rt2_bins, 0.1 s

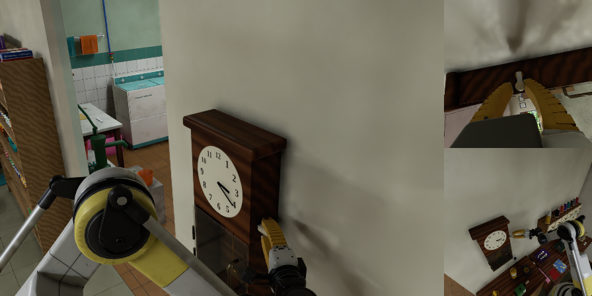R 642 -220 1526, 82 57 -1, -1 0 -100, 25. Camera -104 -501 2102, 80 44 -41, 47 -88 -1

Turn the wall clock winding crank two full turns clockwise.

0 130 127 136 128 128 128 204
